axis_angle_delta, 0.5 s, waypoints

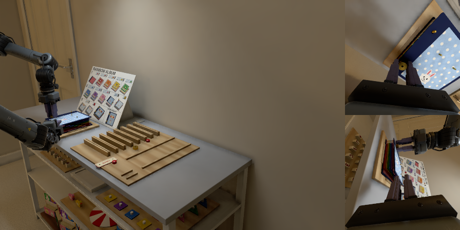R 299 -89 84, 64 77 -5, -1 7 100, 13. L 351 109 69, 1 0 -100, 50 -87 1, 23. Base. Camera -158 -1316 555, 66 67 -34, 71 -70 -1

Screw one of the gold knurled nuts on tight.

left position: 0.0 0.0 0.0; rotation: -0.01 0.00 -1.00 3.5; gripper: 1.8
